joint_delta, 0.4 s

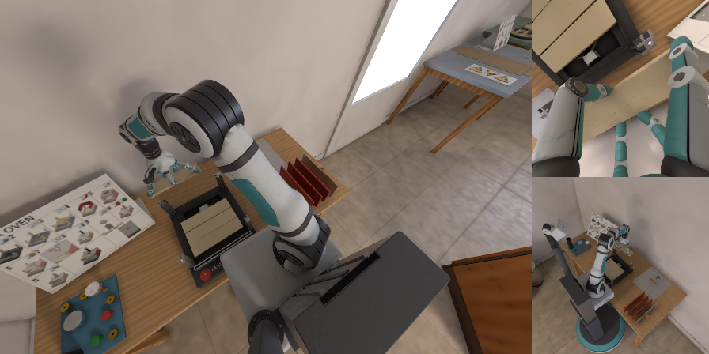R joints -27 33 90 1 59 22, 574 264 211, -5 -1 -100, 100 7 -5, 56, tips 0 -36 146, 101 -33 139, 20 30 146, -20 30 146, -99 -33 139. Torso joints 710. Base. Camera 4 151 844, 47 -30 -83, -53 -85 0

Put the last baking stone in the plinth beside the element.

R511396651520491499485t500533483i495502504m488473487r512473486l506502504 B500500500
